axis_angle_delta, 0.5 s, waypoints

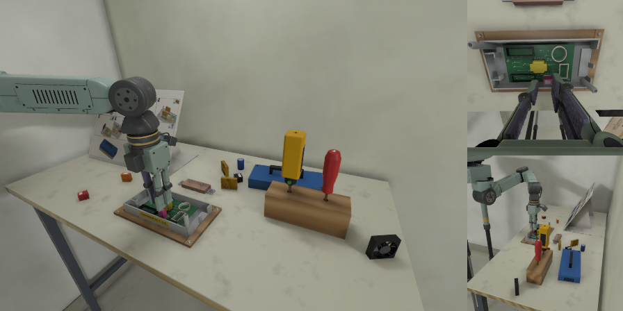R 559 30 871, 1 0 -100, -2 -100 0, 24. Base. Camera 274 -333 1182, 80 42 -43, 46 -89 -3

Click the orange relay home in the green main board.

position: 4.4 13.4 2.5; rotation: 0.01 0.02 -1.00 31.1; gripper: 3.4
base: 0.0 0.0 0.0
